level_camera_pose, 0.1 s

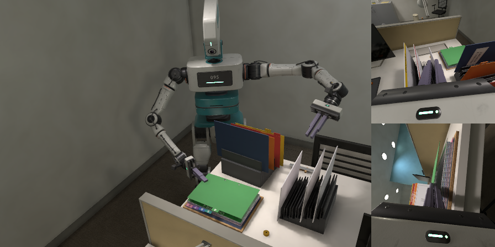R -13 1087 1267, 51 -1 -86, 1 100 0, 1. L 478 793 1179, -65 53 -55, -69 -10 72, 11. Base. Camera 1891, -5 50 87, 99 11 0
R497772567551499414501600500001 L620698545435553445431490572011 B500500500

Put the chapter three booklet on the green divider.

R497772567551500414500600500000 L632701546438548438426492567011
